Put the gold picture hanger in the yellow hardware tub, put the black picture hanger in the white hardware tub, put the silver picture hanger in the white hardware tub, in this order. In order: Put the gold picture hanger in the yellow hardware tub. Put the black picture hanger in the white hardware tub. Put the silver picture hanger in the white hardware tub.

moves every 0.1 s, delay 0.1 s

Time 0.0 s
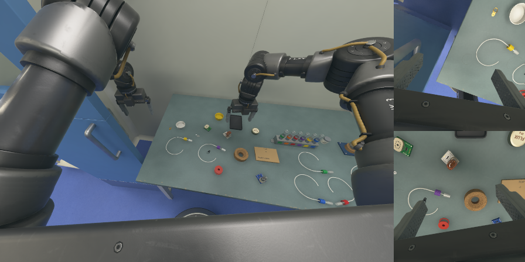C553 R549633366500600500600500506110e591541328 L424617362500600500600500506110e455516315

hold
B500500497
B501500489
B502500478
R502500500 B504500466
L503500501 B505500455
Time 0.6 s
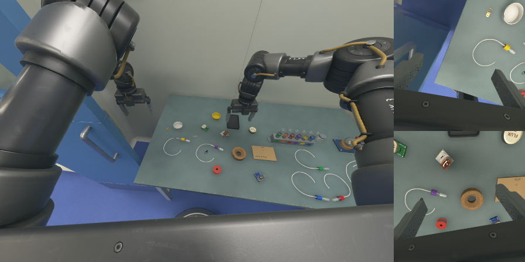C553 R550633366500600500600500506110e592541328 L425617362500600500600500506110e456516315

B506500445
R502500499 B506500436
L502499500 B507500430
B508499424
B508499420
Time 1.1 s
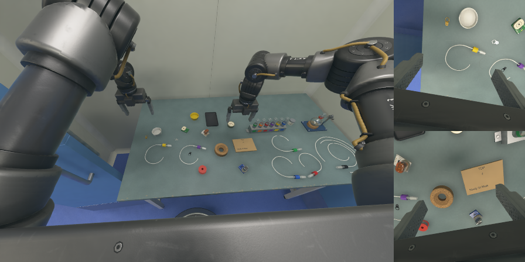C553 R550633366500600500600500506110e592541328 L425617362500600500600500506110e455516315

R501501500 B508499417
B509499417
B509499415
B508499419
B508499423
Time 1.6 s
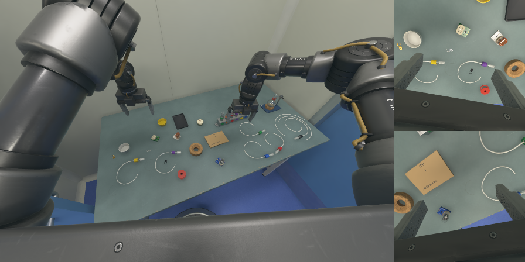C553 R550633365500600500600500506110e592541327 L425617362500600500600500506110e455516315

B508499427
B507499434
R499499500 B506500443
L499500499 B505500453
B504500462
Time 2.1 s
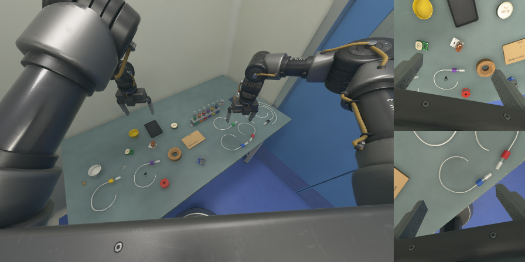C553 R550633366500600500600500506110e591541328 L425617362500600500600500506110e455516315

R498499500 L498500499 B502500473
R498500500 L498500499 B501500485
R497500500 L497500499
hold
hold
